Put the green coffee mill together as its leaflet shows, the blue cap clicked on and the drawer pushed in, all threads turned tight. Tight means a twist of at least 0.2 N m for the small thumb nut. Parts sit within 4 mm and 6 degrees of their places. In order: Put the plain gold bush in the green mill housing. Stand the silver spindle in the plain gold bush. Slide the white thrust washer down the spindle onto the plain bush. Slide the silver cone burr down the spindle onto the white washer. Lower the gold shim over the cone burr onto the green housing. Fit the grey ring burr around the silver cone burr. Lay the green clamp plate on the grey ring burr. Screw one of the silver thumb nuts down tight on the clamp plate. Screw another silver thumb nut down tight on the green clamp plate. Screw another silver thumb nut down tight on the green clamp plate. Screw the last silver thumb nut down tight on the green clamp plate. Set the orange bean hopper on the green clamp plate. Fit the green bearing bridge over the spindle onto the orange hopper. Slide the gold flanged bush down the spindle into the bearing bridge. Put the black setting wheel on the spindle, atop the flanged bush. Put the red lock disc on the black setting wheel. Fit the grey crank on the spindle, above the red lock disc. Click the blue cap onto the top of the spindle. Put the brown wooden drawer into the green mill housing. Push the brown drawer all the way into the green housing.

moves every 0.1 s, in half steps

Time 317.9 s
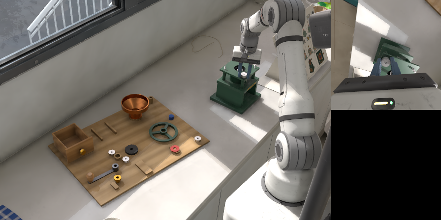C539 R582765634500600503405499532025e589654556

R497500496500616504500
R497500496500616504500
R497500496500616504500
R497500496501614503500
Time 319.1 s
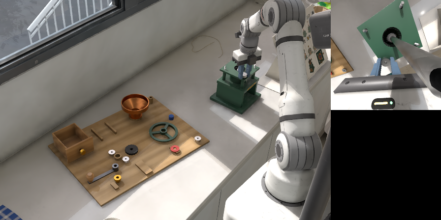C539 R582765634500600502591499540025e589654556

R497500501500438500500
R498500499501394498500
R500500500501384498500
R501500498501384498500
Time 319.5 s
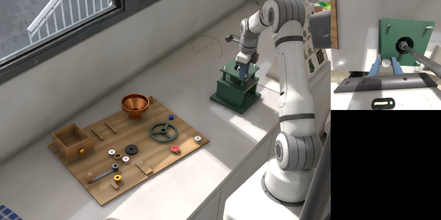C539 R581765634500600502540498591033e589654556

R502500501499386497500
R501500503499386497500
R502500505501384498500
R499500506501384498500
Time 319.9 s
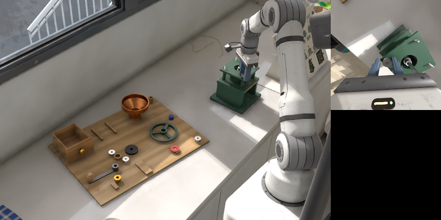C539 R582765633500600502460498591033e589654556

R497500505501384498500
R498500504501384498500
R499500502501384498500
R500500500499386497500
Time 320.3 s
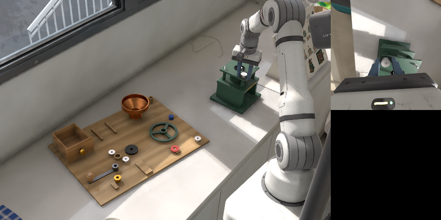C539 R581765634500600503405499531033e589654556

R500500500499386497500
R500500500498384499500
R501500498499384497500
R500500500501386498500
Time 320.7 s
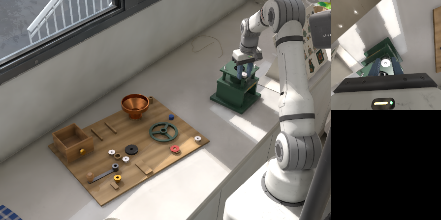C539 R581765634500600502413501451033e589654556

R500500500501386498500
R500500500499384497500
R500500500499384497500
R500500500499384497500
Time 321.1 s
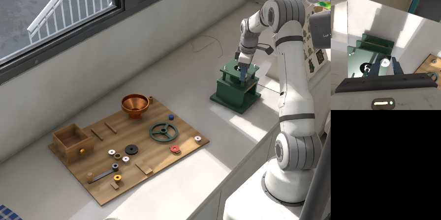C539 R581765633500600502478502402034e589654556

R502500501501386498500
R503500506501386498500
R499500506501384498500
R497500505501384498500
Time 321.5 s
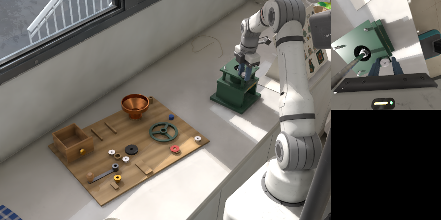C539 R581765634500600501558501418033e589654556

R498500504501384498500
R502500501501384498500
R502500501501392498467
R500500500500432500500
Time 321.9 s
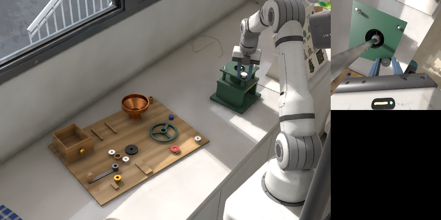C539 R581765634500600502599500483030e589654556

R500500500500472500500
hold
hold
hold
hold
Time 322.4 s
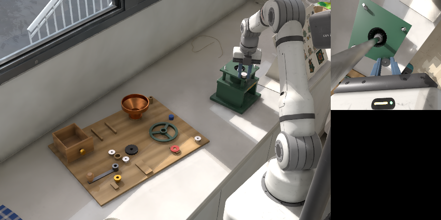C539 R581765634500600502599500488025e589654556

R500500500502548501500
R500500500502594501500
R500500500501614503500
R500500500501614503500
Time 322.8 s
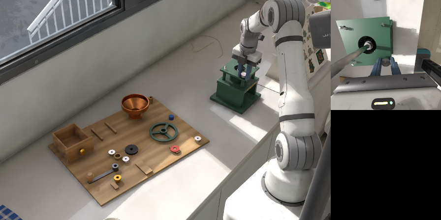C539 R581765634500600502573501432025e589654556

R500502500501616503500
R500502500501616503500
R500502500503616504500
R501502498503616504500
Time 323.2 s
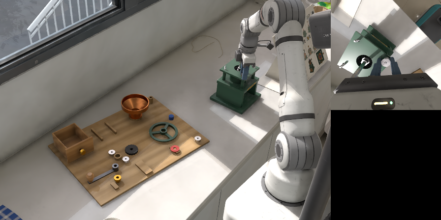C539 R581765634500600502498502400025e589654556

R501502498501616503500
R501502498501616503500
R499502497501616503500
R499502497501616503500
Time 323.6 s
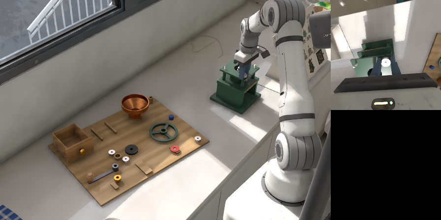C539 R581765634500600502425502434025e589654556

R499502497501616503500
R499502497501614503500
R499502497501616503500
R499502497500616504500
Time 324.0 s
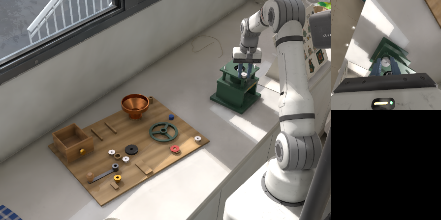C539 R582765634500600503401500512025e589654556

R499502497500616504500
R499502497500616504500
R499502497501616503500
R499502497501616503500
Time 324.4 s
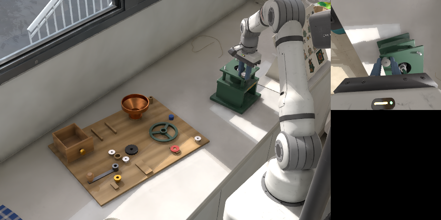C539 R582765634501600502442499582025e589654556

R496502498500614504500
R496502498502614505500
R496504498503616504500
R496504498501616503500
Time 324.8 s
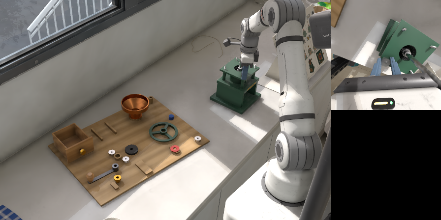C539 R582765634500600502521498598025e589654556

R496504498501616503500
R498504499501616503500
R498504499501616503500
R498504499501600503510
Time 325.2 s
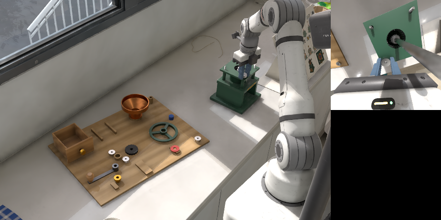C539 R582765634500600502586499550025e589654556

R498504499502522501508
R498504499500440500500
R498504499498394499500
R500504500501384498500
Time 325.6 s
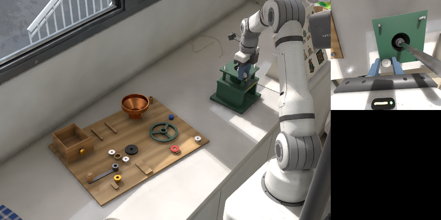C539 R581765634500600502559499581035e589654556

R501502498501384498500
R500502500499386497500
R498502504499384497500
R499502506501384498500
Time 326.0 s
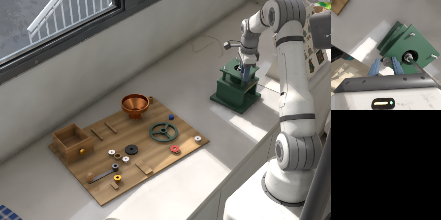C539 R582765633500600502480498598034e589654556

R496502507501384498500
R495502504501384498500
R496502503501386498500
R497502501499386497500
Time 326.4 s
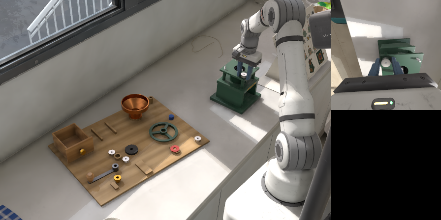C539 R581765634500600503414498551033e589654556

R500502500499384497500
R500504500499384497500
R501504498499386497500
R501504498499386497500
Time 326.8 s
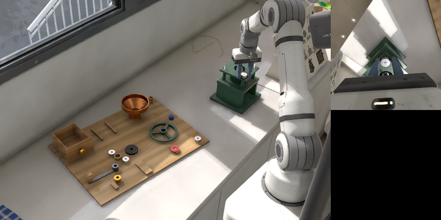C539 R581765634500600503404500471033e589654556

R501504498499384497500
R501504498499384497500
R503504499499384497500
R504504497499386497500
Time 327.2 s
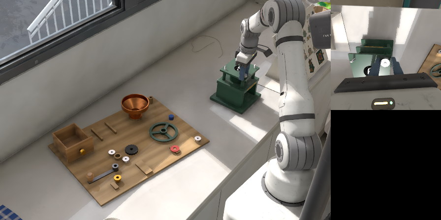C539 R581765634500600502458502409033e589654556

R502502501499386497500
R498502504501384498500
R499502506501384498500
R496502507501384498500
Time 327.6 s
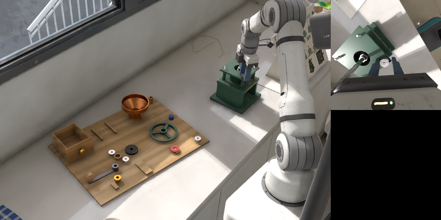C539 R582765633500600502538501408033e589654556

R496502507501384498500
R495502504501392498467
R497502501501432498500
R498502499500472500500
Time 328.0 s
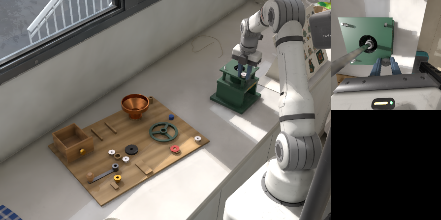C539 R581765634500600502585501447025e589654556

R500504500
hold
hold
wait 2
R500504500502548501500
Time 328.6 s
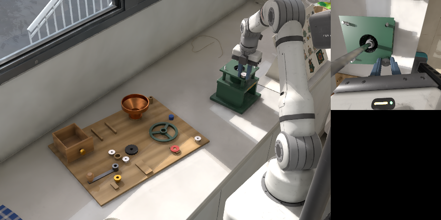C539 R581765634500600502586501448025e589654556

R500504500501594503500
R500504500501616503500
R500504500501618503500
R500504500501618503500
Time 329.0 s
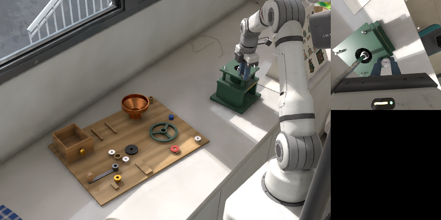C539 R581765634500600502530501404025e589654556

R500504500503618504500
R501504498501618503500
R499504497501620503500
R499504497501620503500
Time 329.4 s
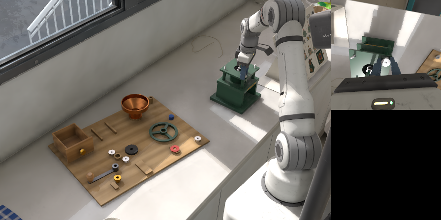C539 R581765634500600502449502414025e589654556

R499504497501618503500
R499504497501618503500
R499504497501618503500
R499504497501618503500
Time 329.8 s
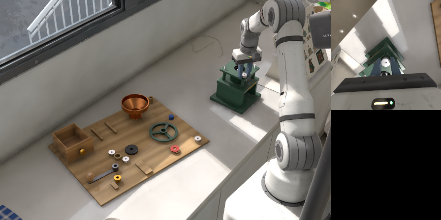C539 R582765634500600502402501480025e589654556

R499504497501618503500
R499504497501618503500
R499504497500618504500
R498504499500620504500
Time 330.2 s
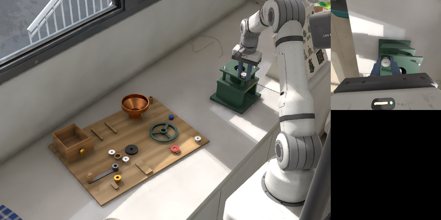C539 R582765634500600503419499558025e589654556

R498504499500612504500
R500504500501574503500
hold
hold
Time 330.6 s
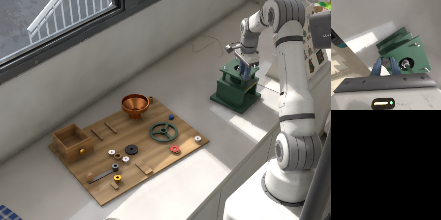C539 R581765634500600502458498591025e589654556

R500504500500506500500
hold
hold
R498504499502540501500
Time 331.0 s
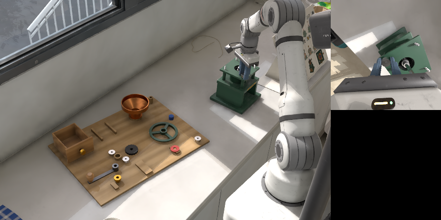C539 R581765634500600502459498591025e589654556

R498504499501578503500
R498504499501596503500
R501504498501596503500
R501504498501596503500
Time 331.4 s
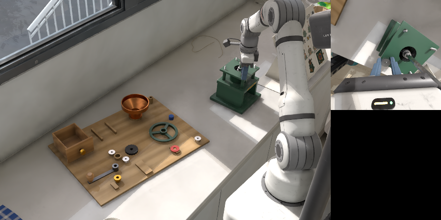C539 R582765634500600502516498599025e589654556

R498504499499590502500
R496504498500560500500
hold
R498504499502508501500
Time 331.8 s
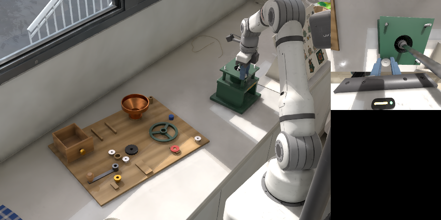C539 R582765634500600502554498584025e589654556

hold
hold
R500500500500500500500
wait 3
R500500500500500500510
hold
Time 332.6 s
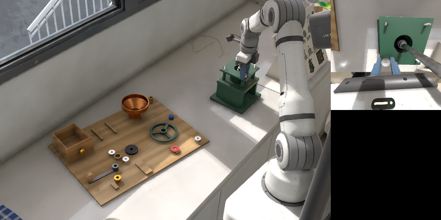C539 R582765634500600502554498584028e589654556

hold
hold
hold
R498492499
R497482501502502501500
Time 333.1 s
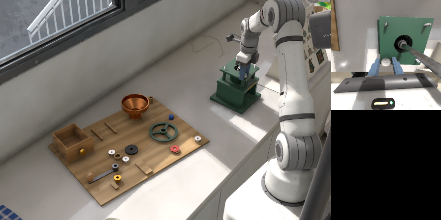C539 R582764634500600502554499584035e589654556

R496456498502504501500
R497434496500500500507
R489444487500484500500
R479474475500462500500
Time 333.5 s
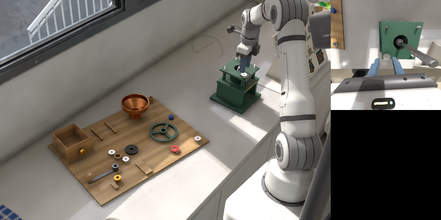C539 R580754633500600503552498586042e589649551

R470504463498446499500
R464520458498440499500
R462526457497438501500
R463526455499436502500
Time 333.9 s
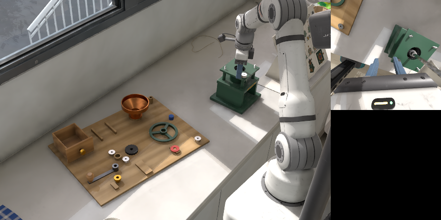C539 R573756625499600502513498599042e586646547

R461528454500436500500
R461526454500436500500
R462526457498436499500
R463526455498436499500
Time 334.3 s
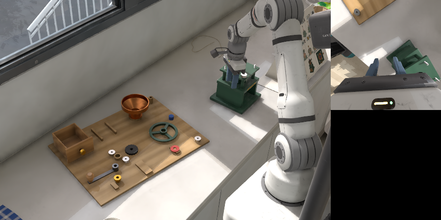C539 R565762615499600501466499594042e582645544

R463528455498438499500
R463526455499438502500
R463528455499436502500
R463526455500436500500
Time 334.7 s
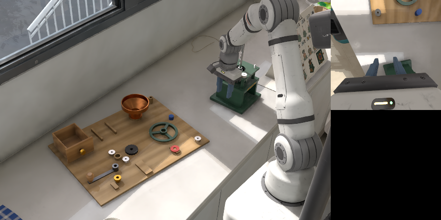C539 R557768606499600500428499569042e578644542

R463526455500436500500
R462526457500438500500
R463528455498438499500
R463528455498436499500
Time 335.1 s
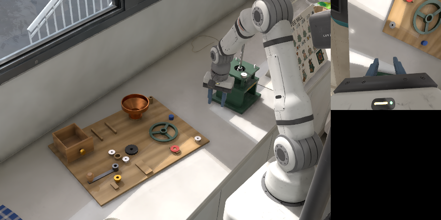C539 R549774597500600500404500530042e573644541

R463526455500436500500
R462526457500436500500
R465524459500436500500
R469524465500438500500
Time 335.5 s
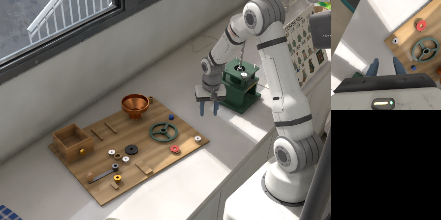C539 R541779588500600500401500483042e567645539

R472530467500448500500
R472542467500460500500
R472554467499476502500
R475560471
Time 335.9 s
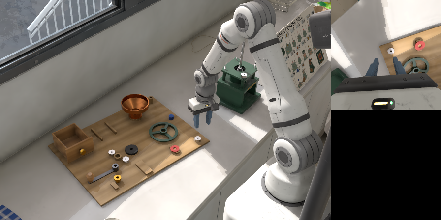C539 R535788581500600500411500454042e561649540

R484552480
R490536488500500500500
R495520493
R497510496
